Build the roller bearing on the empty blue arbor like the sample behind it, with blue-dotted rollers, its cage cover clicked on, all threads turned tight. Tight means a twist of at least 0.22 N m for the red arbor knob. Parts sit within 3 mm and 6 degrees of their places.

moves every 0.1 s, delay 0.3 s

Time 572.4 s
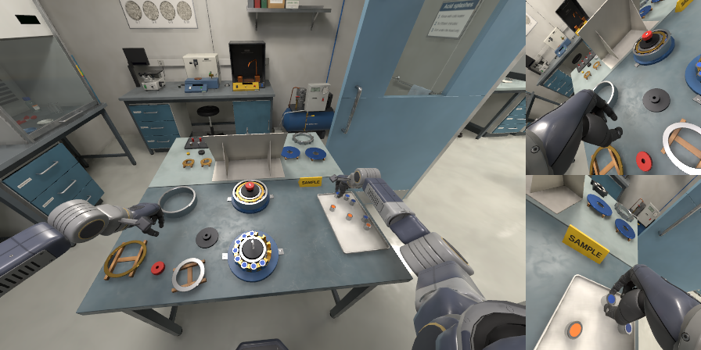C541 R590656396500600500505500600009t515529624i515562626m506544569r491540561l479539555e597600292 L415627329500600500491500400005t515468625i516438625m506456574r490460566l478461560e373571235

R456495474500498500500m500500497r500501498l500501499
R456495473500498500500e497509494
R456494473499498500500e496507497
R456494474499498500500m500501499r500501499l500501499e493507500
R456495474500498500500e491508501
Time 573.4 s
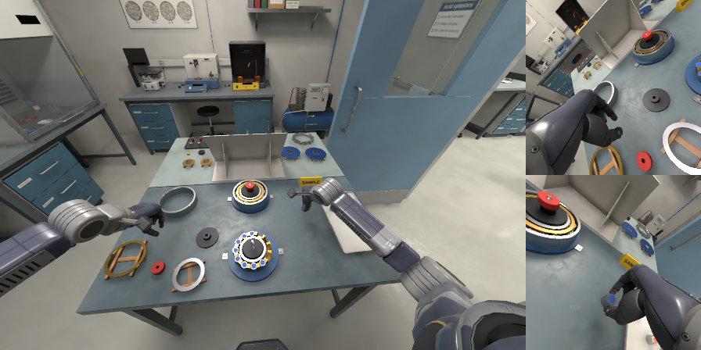C540 R543648369500600500499500600010t515529624i515562626m506545563r490542556l478542551e595611284 L415627330500600500491500400005t515468625i516438625m506456574r490460566l478461560e373571235

R457495473500498501500e482503512
R457494474500498501500e479502514
R457494474500498500500e475501515
R458498475500498500500e474501514
R463502478e476501512
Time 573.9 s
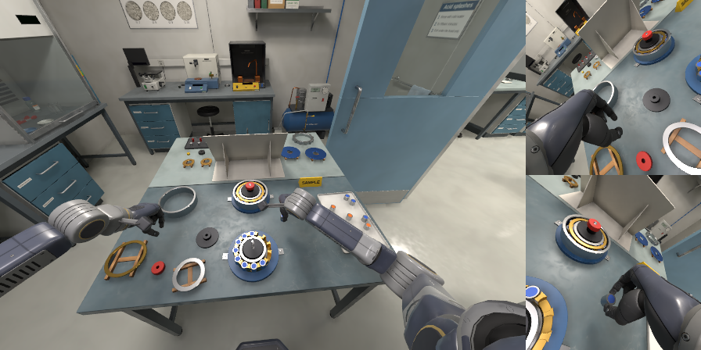C540 R519645355500600500496500600010t515529624i515562626m506545563r490542556l478542551e586613288 L415627330500600500491500400005t515468625i516438625m506456574r490460566l478461560e373571235

R477510485499499500500
R490515492
R499511497
R501503499
hold
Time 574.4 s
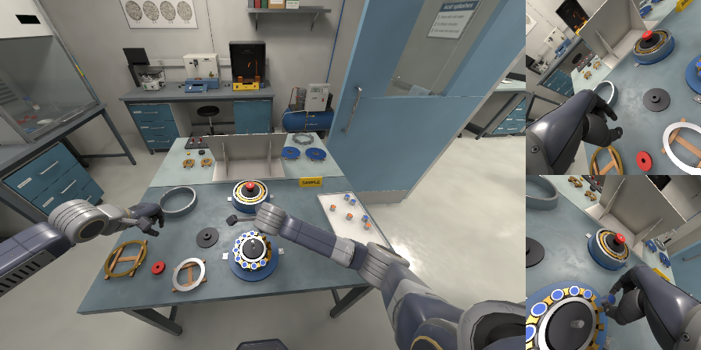C540 R499646343500600500493500600010t515529624i515562626m506545563r490542556l478542551e575615295 L416627330500600500491500400005t515468625i516438625m506456574r490460566l478461560e373571235

R501499499
hold
hold
R502499499
R503499499
hold
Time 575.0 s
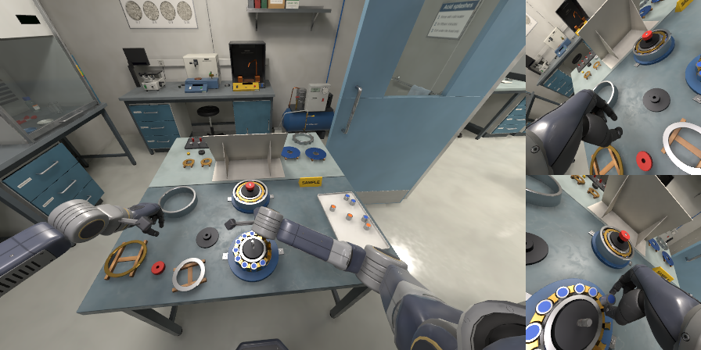C540 R498649343500600499493501600010t515529624i515562626m506545563r490542556l478542551e574616293 L415627330500600500491500400005t515468625i516438625m506456574r490460566l478461560e373571235

hold
hold
R500505500501500500500
R500511500t502511498i502489497
R501513499t501504499i501496499
R501511499t500499500i500501500
